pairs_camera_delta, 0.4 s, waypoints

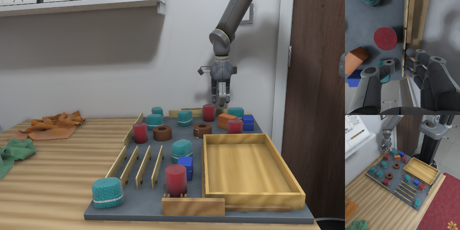R 221 -68 1189, 7 90 42, 9 -43 90, 14, tips 0 -20 176, 30 17 178, 0 18 178, -30 17 178. Camera 423, -6 -95 -31

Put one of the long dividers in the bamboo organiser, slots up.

position x=+2 y=+15 z=+16 rotation rx=+0.1 ry=-0.1 rz=+0.1 grip=+1 thumb thumb_x=+0 thumb_y=+0 thumb_z=+0 index index_x=+0 index_y=+0 index_z=+0 middle middle_x=+0 middle_y=+0 middle_z=+0 ring ring_x=+0 ring_y=+0 ring_z=+0
